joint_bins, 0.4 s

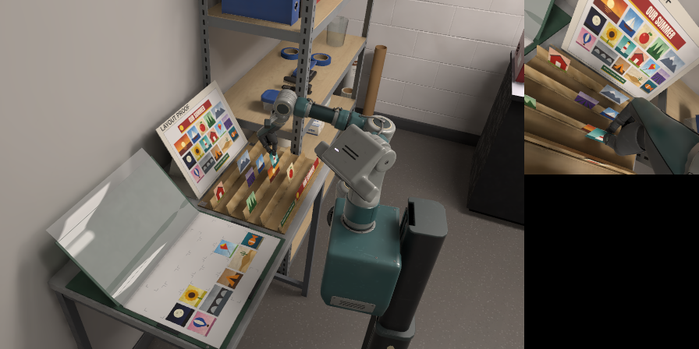R joints 86 102 -76 100 84 -82 16, 365 -542 127, -31 5 -95, 90 -31 -31, 0, tips 15 39 124, 17 50 125, 7 44 66, -10 41 59, -22 41 53. Torso joints 654. Base. Camera 117 784 1084, 16 -77 -62, -97 -23 3

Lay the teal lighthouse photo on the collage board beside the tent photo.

123 98 136 157 127 97 184 0 128 128 128 128 128 128 128 128 128 128 128 128 128 128 128 128 128 128 128
